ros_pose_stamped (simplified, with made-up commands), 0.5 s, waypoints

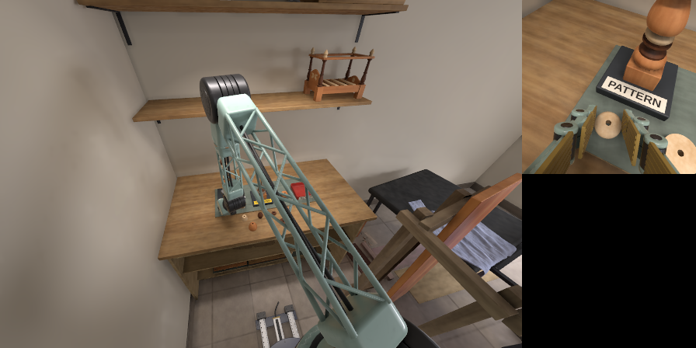R 855 247 51, 62 18 -76, 28 -96 0, 42. Base. Camera 64 191 934, 76 -17 -63, -22 -98 0
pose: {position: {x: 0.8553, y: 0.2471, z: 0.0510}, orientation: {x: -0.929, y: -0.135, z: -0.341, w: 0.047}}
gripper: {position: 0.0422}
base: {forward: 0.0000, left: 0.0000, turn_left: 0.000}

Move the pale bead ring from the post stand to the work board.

pose: {position: {x: 0.8551, y: 0.2461, z: 0.0430}, orientation: {x: -0.930, y: -0.137, z: -0.339, w: 0.048}}
gripper: {position: 0.0605}
